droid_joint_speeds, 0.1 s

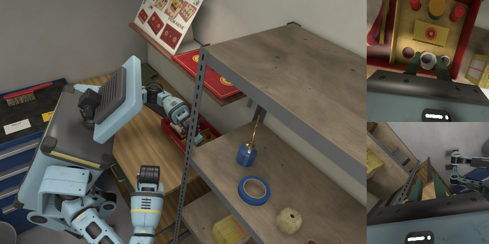R joints 104 51 -61 137 -84 108 -10, 353 -211 151, 0 0 -100, -100 -8 0, 26. L joints 114 29 -83 93 -117 95 91, 607 166 106, 33 18 -93, 50 -87 0, 37. Torso joints 375. Base. Camera 354 -795 1182, 12 72 -68, 99 -9 9

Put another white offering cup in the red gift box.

[-0.01, 0.02, 0.00, 0.00, 0.00, -0.01, -0.02, 0.76, -0.15, -0.04, -0.07, -0.06, -0.14, -0.14, 0.03, 0.70, 0.000, 0.000, 0.000, 0.00]
